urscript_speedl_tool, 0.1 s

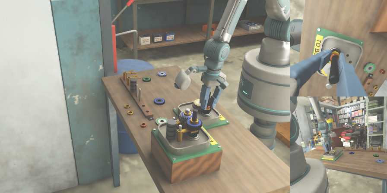R 251 694 1094, -9 100 -4, -93 -9 -35, 22. Base. Camera 1567, 0 51 86, 100 0 0

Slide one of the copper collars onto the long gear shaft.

speedl(in_tool([-0.002, -0.004, 0.009, -0.03, -0.02, 0.00]), a=5)
rq_move(220)
set_base([0.000, 0.000, 0.00])
